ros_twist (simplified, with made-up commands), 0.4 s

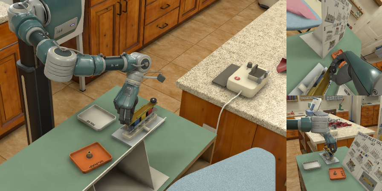R 539 -96 960, -1 1 -100, 19 -98 -1, 21, tips 15 29 124, 24 64 125, 6 65 126, -10 43 56, -22 41 51. Base. Camera 1312 -1154 2045, -45 67 -59, 81 59 5

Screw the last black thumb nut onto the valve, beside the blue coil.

twist: {linear: {x: -0.004, y: 0.000, z: 0.006}, angular: {x: 0.02, y: -0.01, z: 2.22}}
gripper: {position: 0.028}
thumb: {thumb_x: 0.000, thumb_y: -0.012, thumb_z: 0.002}
index: {index_x: 0.000, index_y: 0.006, index_z: 0.000}
middle: {middle_x: 0.000, middle_y: 0.008, middle_z: 0.001}
ring: {ring_x: 0.000, ring_y: 0.000, ring_z: 0.000}
little: {little_x: 0.000, little_y: 0.000, little_z: 0.000}
cmd_vel: {linear: {x: 0.000, y: 0.000}, angular: {z: 0.000}}
